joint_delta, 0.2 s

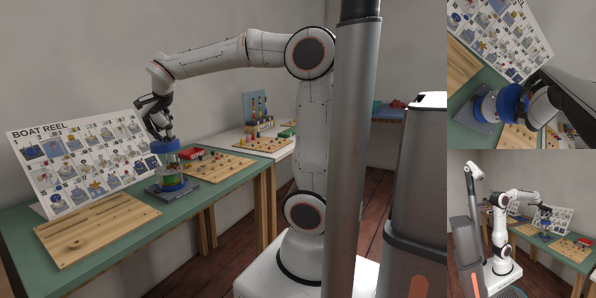R joints -14 -6 101 -46 60 4, 607 39 197, 3 -31 -95, 100 -1 3, 2, tips 24 49 154, 28 81 157, 9 64 89, -14 61 79, -31 59 72. Torso joints 365. Base. Camera -160 533 426, 66 -69 -30, -74 -67 -8

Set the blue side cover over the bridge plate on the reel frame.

R499502530491470532498t502513494i501487493m500500500r500500500l501500501 B500500500
